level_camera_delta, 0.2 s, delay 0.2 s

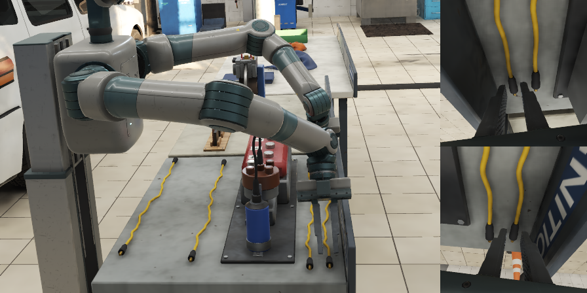R 212 730 1458, -1 86 -50, 99 -5 -12, 25. L 292 729 2127, 11 86 50, -99 5 12, 25. Base. Camera 766, -2 30 95, 100 6 0

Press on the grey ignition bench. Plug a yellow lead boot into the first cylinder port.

R501517490500500500500 L503517510500500500500 B500500500
